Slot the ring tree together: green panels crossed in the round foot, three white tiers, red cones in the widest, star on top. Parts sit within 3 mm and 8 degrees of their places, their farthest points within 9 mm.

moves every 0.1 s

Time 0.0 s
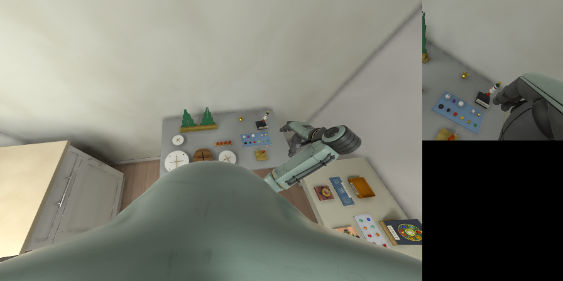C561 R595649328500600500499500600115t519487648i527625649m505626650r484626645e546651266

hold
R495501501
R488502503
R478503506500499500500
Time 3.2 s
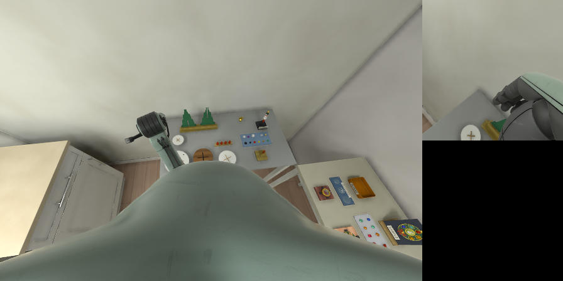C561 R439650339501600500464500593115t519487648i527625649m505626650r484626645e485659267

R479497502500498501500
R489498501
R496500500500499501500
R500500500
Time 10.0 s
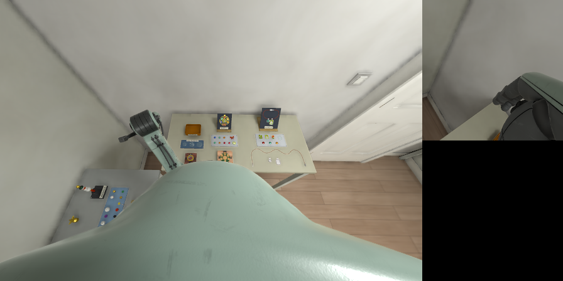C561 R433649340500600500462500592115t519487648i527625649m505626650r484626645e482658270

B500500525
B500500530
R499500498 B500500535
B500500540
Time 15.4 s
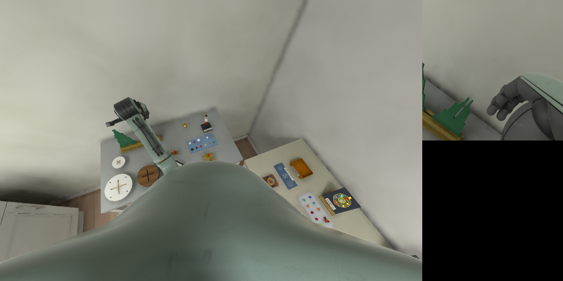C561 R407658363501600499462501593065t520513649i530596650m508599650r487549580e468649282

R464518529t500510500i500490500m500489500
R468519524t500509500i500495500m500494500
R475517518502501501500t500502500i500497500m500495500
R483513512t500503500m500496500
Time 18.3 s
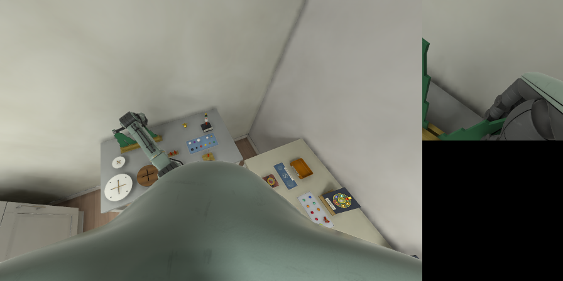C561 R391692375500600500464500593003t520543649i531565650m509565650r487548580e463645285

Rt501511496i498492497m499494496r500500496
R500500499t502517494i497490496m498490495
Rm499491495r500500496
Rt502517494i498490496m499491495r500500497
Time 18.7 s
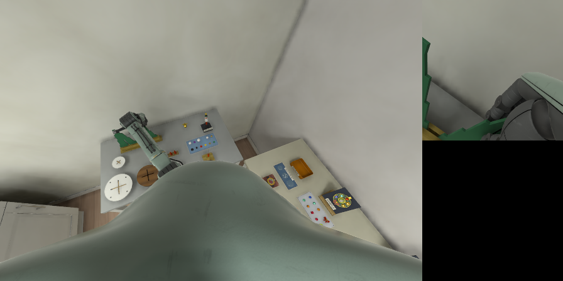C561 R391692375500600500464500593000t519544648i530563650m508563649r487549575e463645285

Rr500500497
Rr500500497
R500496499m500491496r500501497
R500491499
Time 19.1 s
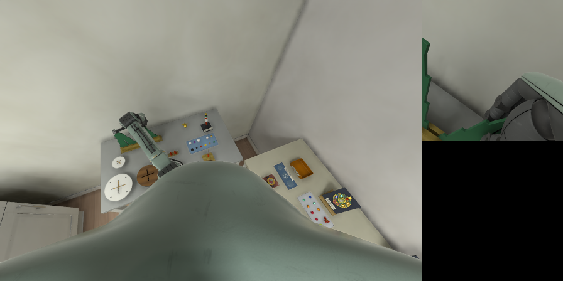C561 R391691374500600500464500593000t519544648i531563650m508563650r487549571e463645284

R500483499r500501497
R500474499
R500467497500499501500
R503472496500497500500m499490495r500501498
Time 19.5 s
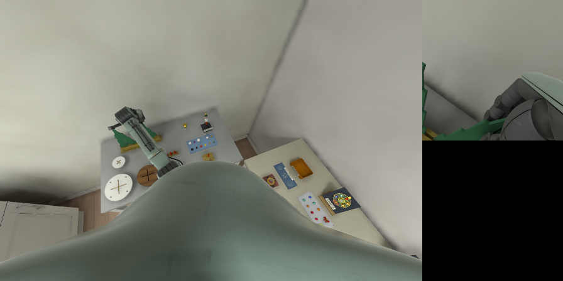C561 R390682374500600500463500593000t520545648i531563650m509563650r487550569e462645286

R505482492500493501500
R507493485500488503500
R509499480500484504500
R511500478501483505500
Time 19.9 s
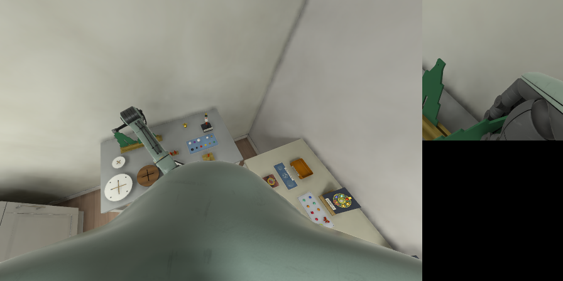C561 R393677368496600501448497585000t520545648i531563650m509563650r487551567e468649282

R511502477501483505500
R510503478501483505500
R510503479500483505500
R510503479500483505500
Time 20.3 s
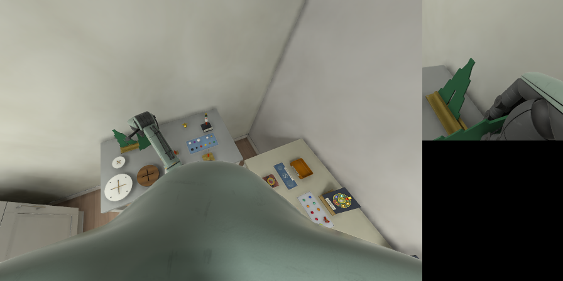C561 R397678358488599501428491569000t520545648i531563650m509563650r487551567e477655276

R510503478500483505500
R510503478500483505500
R510503479501483505500
R510502479501483505500
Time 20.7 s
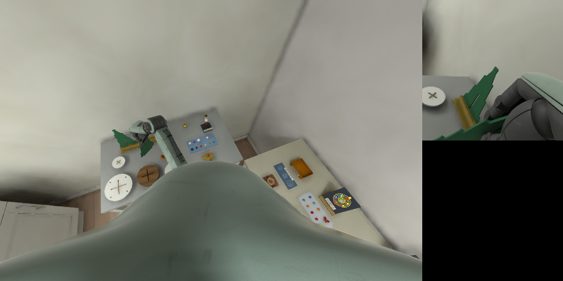C561 R401679349481598499414484548000t520545648i531563650m509563650r487551567e484658271

R510502478500483505500
R510503479500483505500
R510503479500482504500
R510503479500482504500
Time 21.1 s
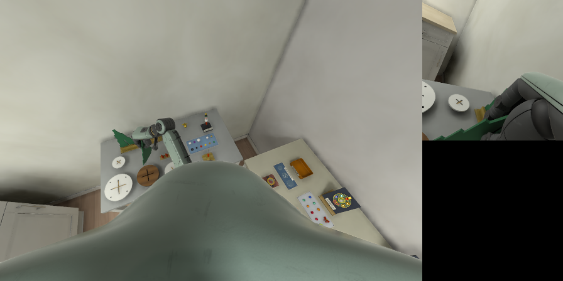C561 R406680337474596494405476520000t520545648i531563650m509563650r487551567e488659268

R510503479500483505500
R509503479500483505500
R509503479500483504500t502516495m498489494r500501500
R510503479500483504500
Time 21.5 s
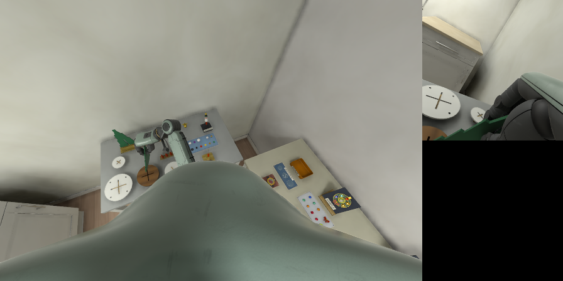C561 R410681328469594488405468494000t520545648i531563650m509563650r487551567e491660266

R510503479500483504500
R509504479500483504500
R506508480500484504500
R503513483500487503500
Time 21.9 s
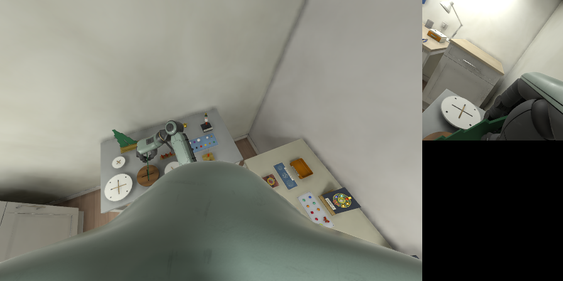C561 R413684318467592481412462471000t520545648i531563650m508563650r487552567e491660266

R499515488500492502500
R496514494500496500500
R496509498
hold
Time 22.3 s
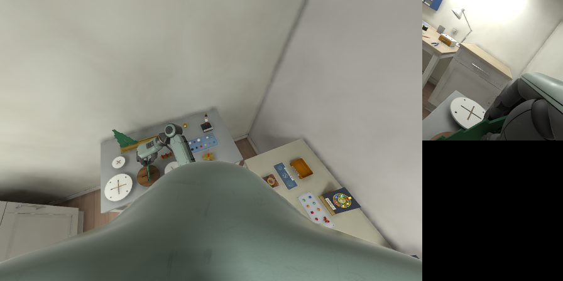C561 R412689316467592480414462466000t520545648i531563650m508563650r487552567e491660266

hold
hold
hold
R501500500499500504500
R501500500498500507500
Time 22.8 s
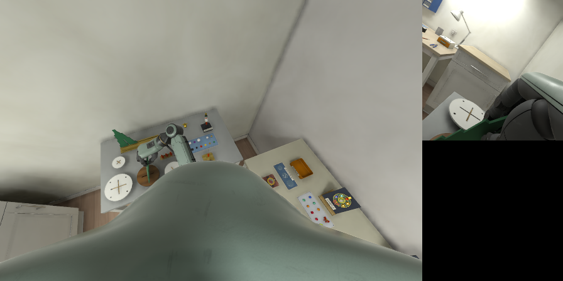C561 R412689316464591479415458467000t520545648i531563650m508563650r487552567e492660265

R501502500498500505500
R501503500
R502503501
R504502502
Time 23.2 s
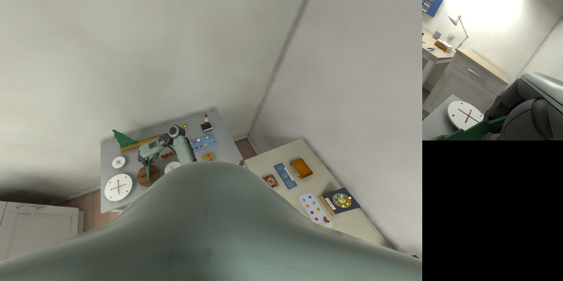C561 R412690316461589477417456467000t520545648i531563650m508563650r487552567e492661265

R506502502
R504502501500500498500
R493498497503500492500
R480493493506500486500
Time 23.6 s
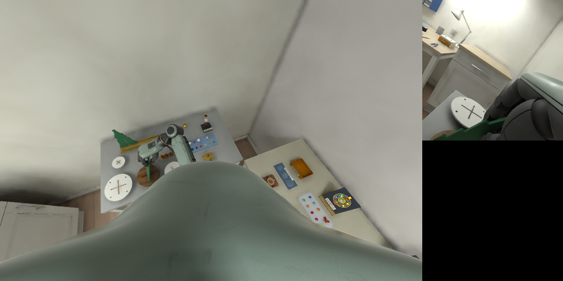C561 R411690316469593480413464466000t520545648i531563650m508563650r487552567e491660265

R473492491506500484500
R473494491506500484500
R475497492506500485500
R479499493506500487500
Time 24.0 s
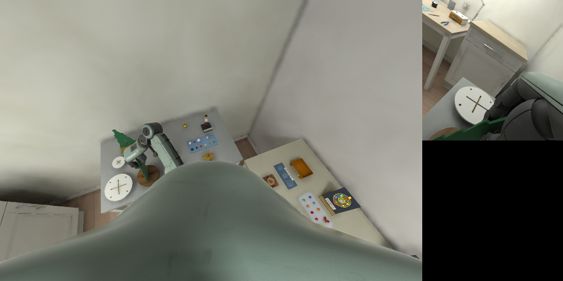C561 R402688313490599488408486464000t520545648i531563650m508563650r487552567e483658268

R486501493506500492500
R492503492505500497500
R498505491505500500500
R502506492504500501500
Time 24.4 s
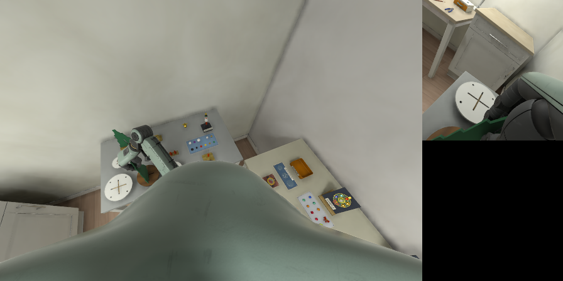C561 R398688310497600497407496463000t520545648i531563650m508563650r487552567e480658267

R503506495502500501500
hold
hold
hold
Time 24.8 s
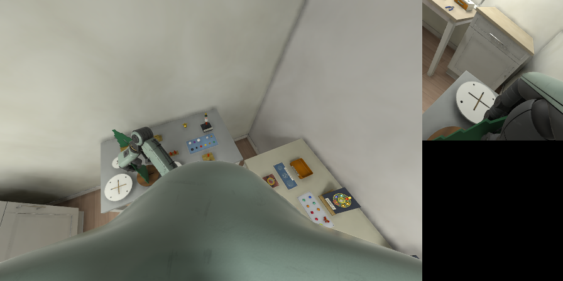C561 R399688309497600499407496463000t520545648i531563650m508563650r487552567e481659265

R502500500500500501500
R504496499500500502500
R507497503498500506500
R512498507495500510500
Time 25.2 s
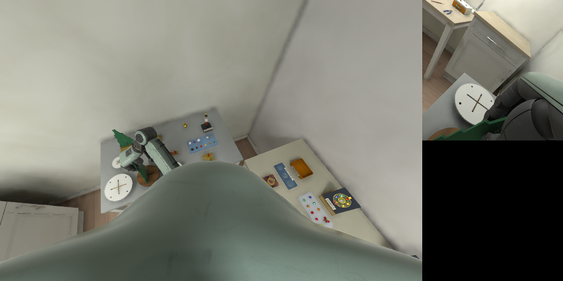C561 R401687309490599497407490464000t520545648i531563650m508563650r487552567e484660264

R518501510493499512500
R520503512491499514500
R520504512491500514500
R519504512492500513500
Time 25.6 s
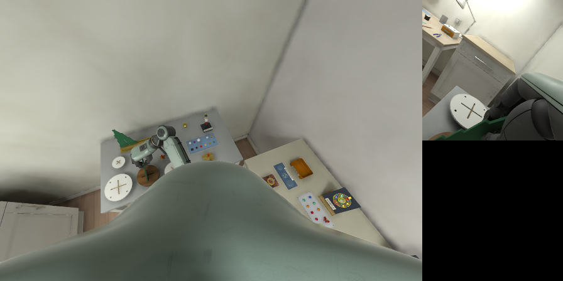C561 R408688314470594484412466466000t520545648i531563650m508563650r487552567e490661264

R515503509493499511500
R511502506495499508500
R506501503498500504500
hold
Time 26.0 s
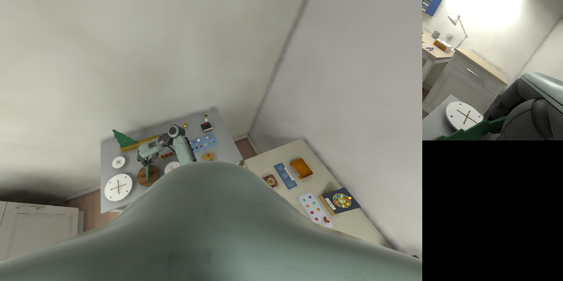C561 R412689316461589478417455468000t520545648i531563650m508563650r487552567e492661265

hold
hold
R500500500500500499500
hold
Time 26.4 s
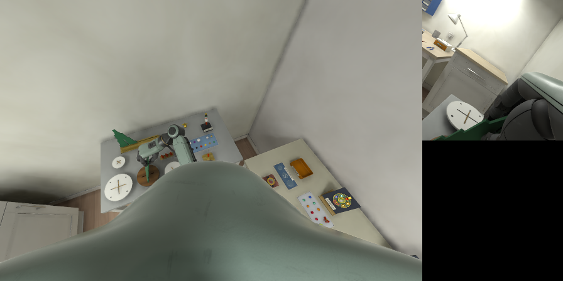C561 R412689316461590478416456468000t520545648i531563650m508563650r487552567e492661265

R500501500
R500503500
R502504500
R504503501
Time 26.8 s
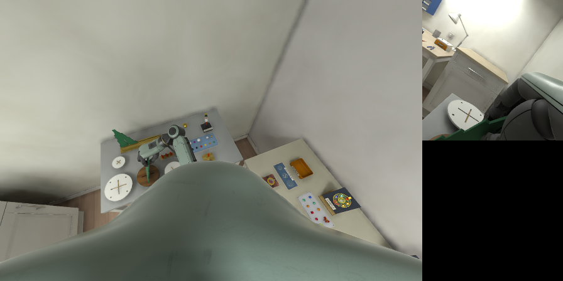C561 R413690316462590479416456468000t520545648i531563650m508563650r487552567e492661265

R506502502499500500500
R504502502500500498500
R493498498503499492500
R480493493505499486500
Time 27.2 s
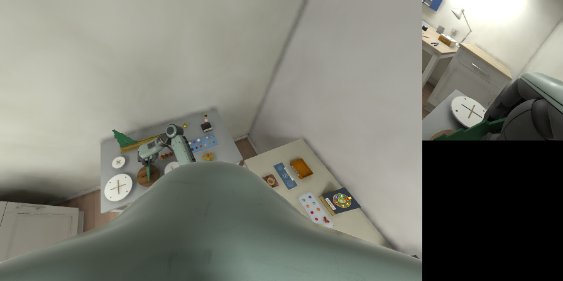C561 R411690316469593480413464466000t520544648i531563650m508563650r487552567e491660265

R473492491506500484500
R473494491507500484500
R475497492506500485500
R478499493505501487500
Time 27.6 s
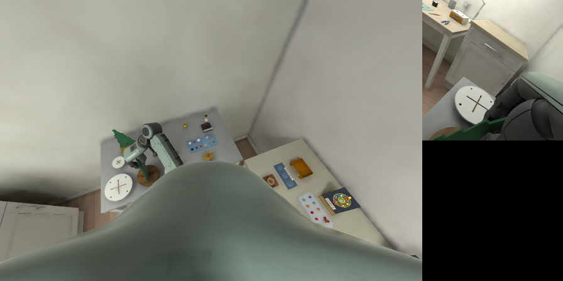C561 R401688313493599489407489464000t520545648i531563650m508563650r487552567e483658268

R485501493506500492500
R492503491506500497500
R499504491505500500500
R503506492504500501500
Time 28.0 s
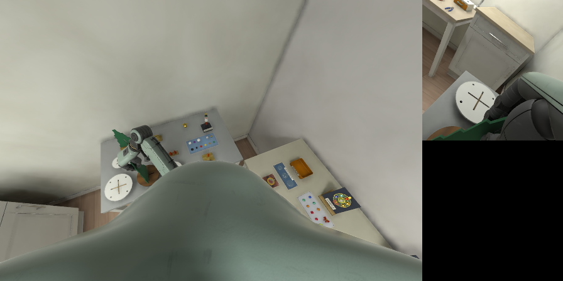C561 R398688310498600497407497464000t519545648i531563650m508563650r487552567e480658267

hold
hold
hold
R502500499500500501500
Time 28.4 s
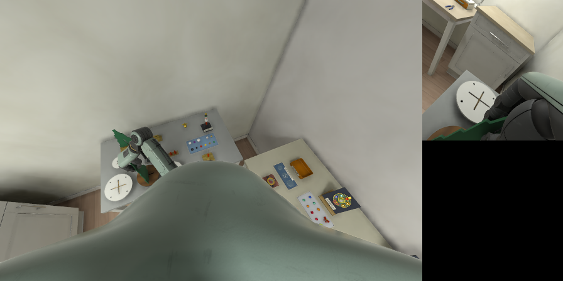C561 R399688309497600499407497464000t520545648i531563650m508563650r487552567e481659265

R505496499500500503500
R509497502498500506500
R513498507495500510500
R517499510493499513500
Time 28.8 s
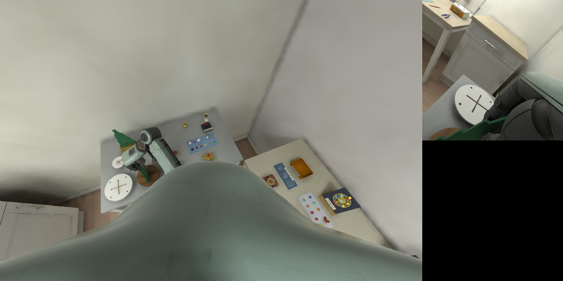C561 R403688310486599494408485464000t519544648i531563650m508563650r487552567e485660263

R520500512492499514500
R520501512492500514500
R519501512492500514500
R517499509493499511500
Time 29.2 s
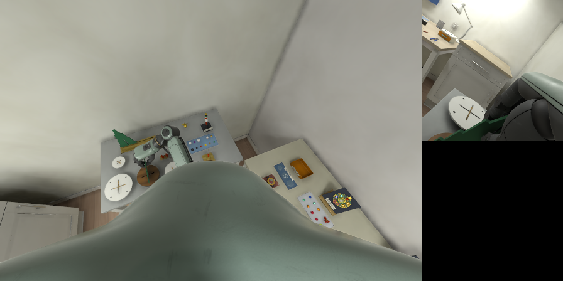C561 R410689315466592482414462467000t519544648i531563650m508563650r487552567e491661263

R513498507495499508500
hold
R501503500t503516494i498491497
hold
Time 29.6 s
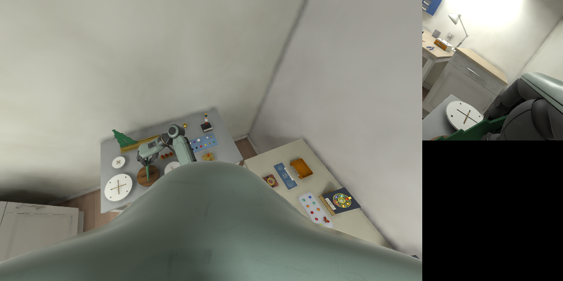C561 R412689316461590479416456467000t520544648i531563650m508563650r487552567e492661264

hold
R501501500499500501500
R501501500
R500502500499500501500
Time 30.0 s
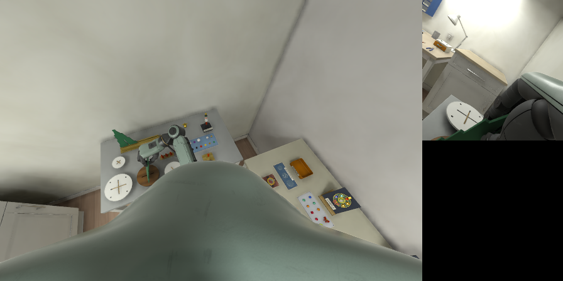C561 R412689316460589478417455468000t520544648i531563650m508563650r487552567e492661264

R499503499
R501503500
R504503501
R506503502
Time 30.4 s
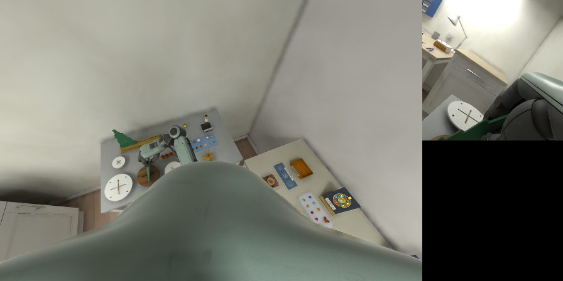C561 R413691316460589478417455468000t520544648i531563650m508563650r487552567e493661264

R505502502500500499500
R493497498503499493500
R480493493506499486500
R474492491507500483500
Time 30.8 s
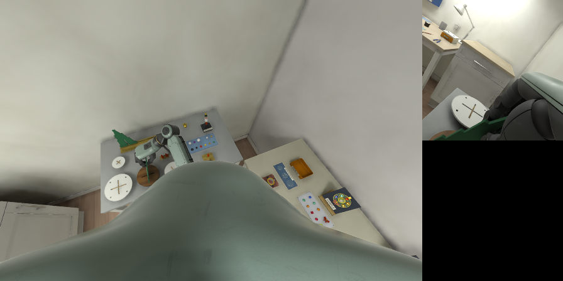C561 R409689315473595482412469465000t520544648i531562650m508562650r487552567e490660265

R473495492507500483500
R474497493506500485500
R478499493505501488500
R485502492505501492500
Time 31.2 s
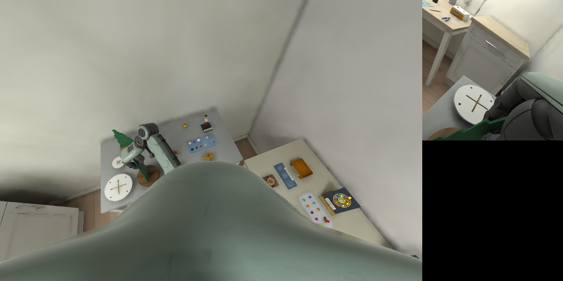C561 R399688312494599491407491464000t520544648i531562650m508562650r487552567e481658268

R492504492506500496500
R499505491505500500500
R503506492504500502500
R503506496
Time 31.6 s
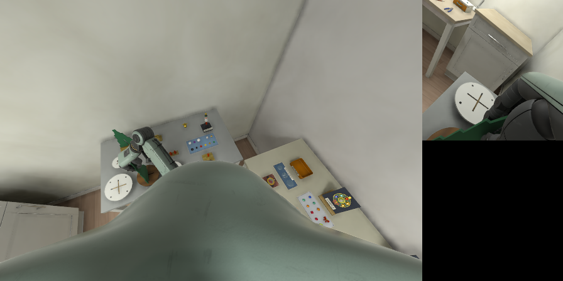C561 R398688309495600499407495464000t520544648i531562650m508562650r487552567e481659265

hold
hold
R501500500500499500500
R503496499500499502500
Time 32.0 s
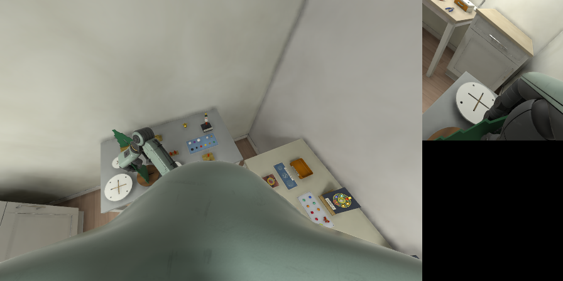C561 R399688308495600499407495463000t520544648i531563650m508562650r487552567e482659264

R507496503497500506500
R513497507495500509500
R518499510493499512500
R520500512492499514500
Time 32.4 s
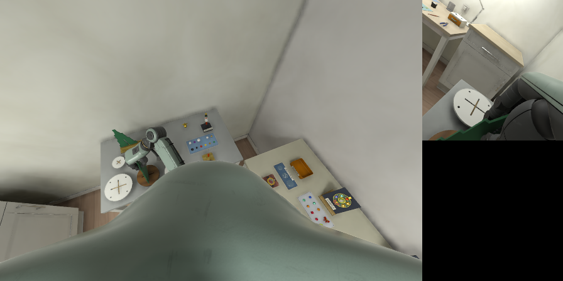C561 R404688311480597490410478463000t520544648i531563650m508562650r487552567e487660263

R521501513491499515500
R520501512491500514500
R516501509493500511500
R512498506496500508500
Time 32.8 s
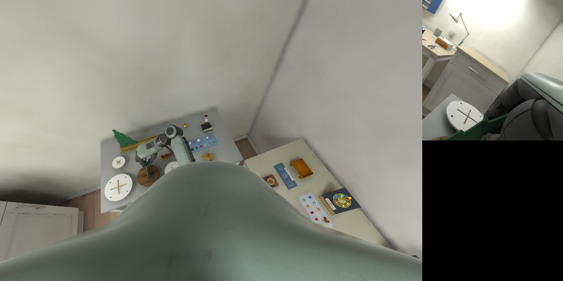C561 R411688315461590479416456467000t520544648i531563650m508562650r487552567e492661264

R507500503498500504500
R502502501
R499503500
hold
